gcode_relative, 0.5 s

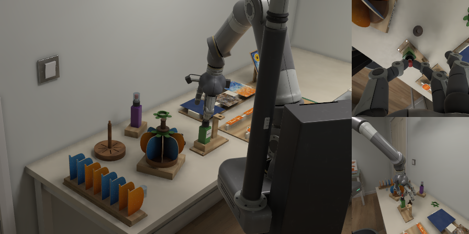R 548 78 159, 8 6 -100, 97 -25 6, 6, tips 0 -16 174, 30 95 176, 0 14 177, -30 95 176. Base. Camera -1093 693 1050, 85 -26 -46, -26 -96 5

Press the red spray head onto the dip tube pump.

G91 G1 X0.2 Y0.3 Z0.3 A0.0 B0.0 C0.0 S23.6
M100 (thumb) 0.0 -36.0 14.0
M100 (index) 0.0 8.6 -3.5
M100 (middle) 0.0 51.9 25.7
M100 (ring) 0.0 8.6 -3.5
